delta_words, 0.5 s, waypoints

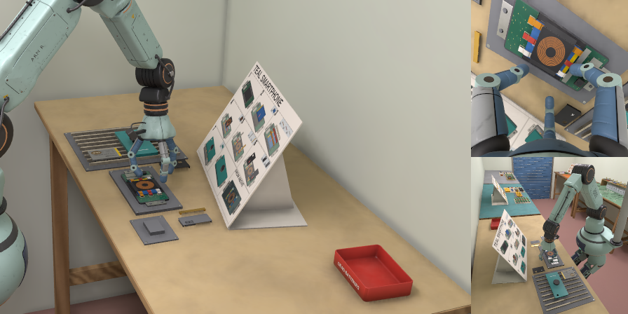R -134 872 1759, 6 98 -18, -40 19 90, 74, tips 0 -45 146, 39 22 146, -39 23 147. Base. Camera 907, 3 42 91, 100 -7 0

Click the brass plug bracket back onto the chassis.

R up 10 near 1 tipright 1 open 1t500500500i501501501m500500500
